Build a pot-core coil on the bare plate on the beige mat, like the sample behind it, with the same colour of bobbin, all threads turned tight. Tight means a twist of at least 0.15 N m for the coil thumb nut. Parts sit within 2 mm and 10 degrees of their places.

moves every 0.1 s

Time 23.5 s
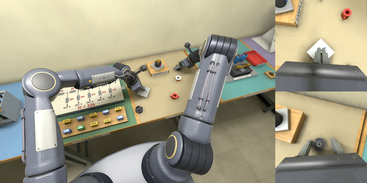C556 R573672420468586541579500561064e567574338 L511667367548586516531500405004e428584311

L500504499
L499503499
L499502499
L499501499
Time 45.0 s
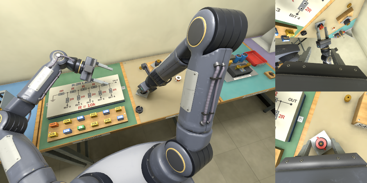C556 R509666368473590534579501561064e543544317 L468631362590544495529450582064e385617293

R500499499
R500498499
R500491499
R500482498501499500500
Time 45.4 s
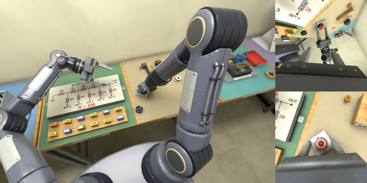C556 R509666368473590534579501561064e542543315 L468631362590544495529450582064e385617293

R498471494501494500500
R497466489500490500500
R497472484500486500500
R497484481500483500500
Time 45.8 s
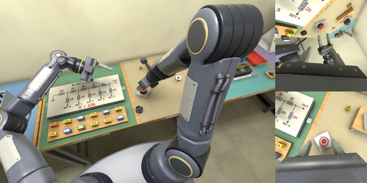C556 R508653364468589531570500571064e539536303 L468631362590544495529450582064e385617293

R497495481500482500500
R495501480500482500500
R496505480500482500500
R496505480500482500500
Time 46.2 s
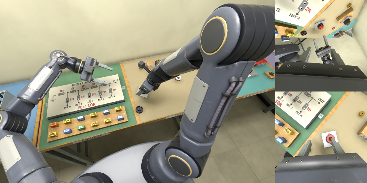C556 R506653356461590522549500587064e544536301 L468631362590544495529450582064e385617293

R496505480500482500500
R496506479500482500500
R496506479500481500500
R496506479500481500500
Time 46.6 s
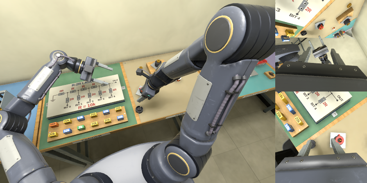C556 R505656348457590511524500597064e546537303 L468631362590544495529450582064e385617293

R497506480500482500500
R497506480500482500500
R497505481500483500500
R497505483500485499500
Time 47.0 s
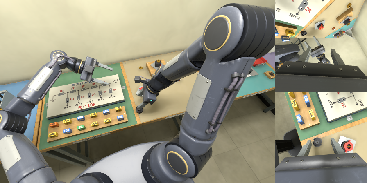C556 R503658340456590499498500600064e547538305 L468631362590544495529450582064e385617293

R498503487500489500500
R499502491500493500500
R500501495499496500500
hold
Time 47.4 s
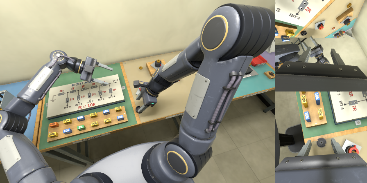C556 R502660336456590494485500599064e546538307 L468631362590544495529450582064e385617293

R500499499500500500500
R501499499
R501500499
R500506499
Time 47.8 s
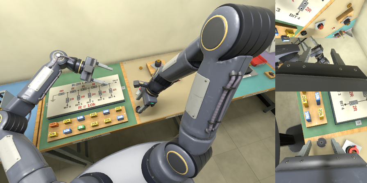C556 R502659336456590493485500599064e546538307 L468631362590544495529450582064e385617293

R500513499
R500520499
R500524499501501500500
R501521499
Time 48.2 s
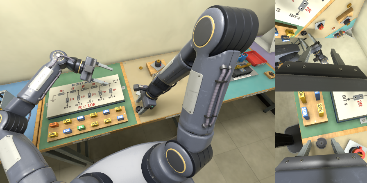C556 R502667336457590494486500599064e545543314 L468631362590544495529450582064e385617293

R501514499
R500507499
R500502499
hold
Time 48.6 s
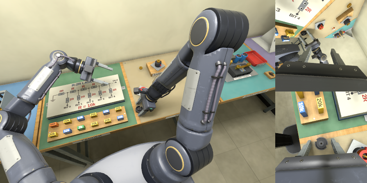C556 R502672336456590494486499599064e545545319 L468631362590544495529450582064e385617293

hold
R500499499500500500472
hold
hold
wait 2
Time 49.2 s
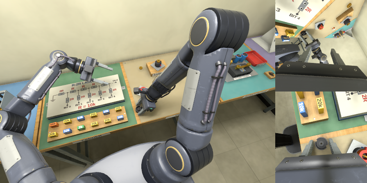C556 R502671336457590494486500599043e545545318 L468631362590544495529450582064e385617293

hold
hold
hold
R501495500500499500494 L501500499499500500500
R501486501501499501500 L502501500496501499500
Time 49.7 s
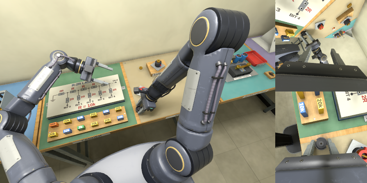C556 R502670336457590494485499599041e545545318 L468631362590544494529451582064e385617293

R503476504503498503500 L505502501491501497500
R508470509506495507500 L508504502487502496500e516513514
R512471514509492510500 L509506503484502496500e521518518
R513476517511491512500 L510506504482503496500e525520518
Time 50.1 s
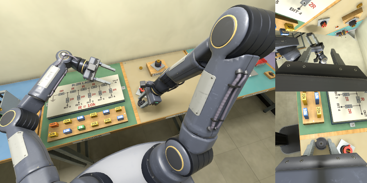C556 R505660340449586498479490597041e553540309 L470633363591538485529464589064e391622298

R511482517511490512500 L511506504482503495500e526517518
R509484516512490513500 L511506504482503495500e526513516
R507483515512490513500 L512505503482502495500
R505482513512490513500 L514503501483502496500
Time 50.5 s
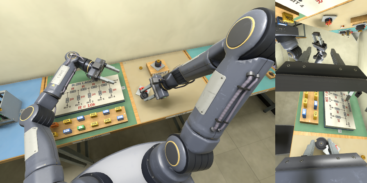C556 R510652348432574504469466589041e561541307 L475636365593524472531490594064e401628305

R502483512512490513500 L515501500486502496500e522510511
R500484511511491512500 L514498498491502497500e517511507
R498483510511490512500 L511498497e509507503
R496482509512490513500 L505498497499500500500e503503501
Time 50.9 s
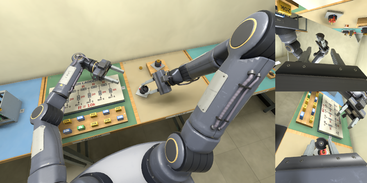C556 R510646352421561505465449578041e564543308 L480636365593517467533500594064e408631308

R494482508512490513500
R491482507512490513500 L500499499
R489483506511490512500 L500499499500500500500
R488483505511491512500
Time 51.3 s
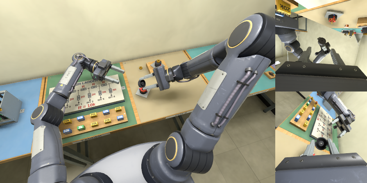C556 R506639356411545501465430563041e566546313 L481636365593518467533500594064e408632308

R486482504512490513500
R484482502511490513500
R481483502511491512500
R478485502511492512500
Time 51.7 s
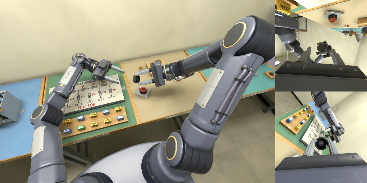C556 R500632358404529494472415545041e567550317 L481636365593518467533500594064e408631308

R477490503509493510500
R480496503505495506500
R485499503
hold
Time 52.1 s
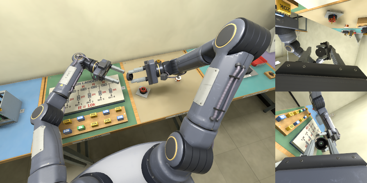C556 R491629360403520489477409536041e566554323 L481636365593518467533500594064e408631308

R498499499501500500500
hold
hold
L505497497
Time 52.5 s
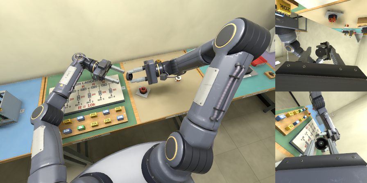C556 R491629360403520489477409535041e566554323 L481636365593518467533500594064e408631308

L512494494
L519491492
L522490491501500499500
L519491492
